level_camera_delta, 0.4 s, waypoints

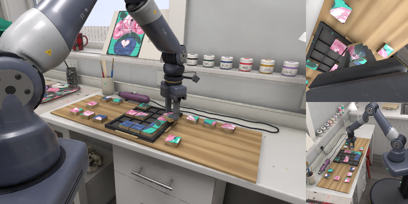R 77 311 698, 1 100 0, 43 0 -90, 44. Base. Camera 381, 0 35 94, 100 -1 0

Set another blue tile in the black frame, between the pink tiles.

R440504534500583501490
